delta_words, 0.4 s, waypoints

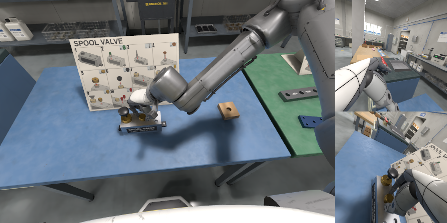R -100 499 339, 0 100 -1, -89 0 46, 14, tips 15 28 135, 17 70 136, 7 47 80, -11 43 71. L -545 248 233, -14 66 74, 98 18 3, 104, tips 9 10 133, 25 -112 135, 6 -113 135, -11 -113 131. Base. Head -6 54. Camera 578, 0 81 59, 100 0 0

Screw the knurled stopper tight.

R left 1 cw 1 close 14t502515496i502488496m500500497r500500497 L right 0 B500500500 E501500
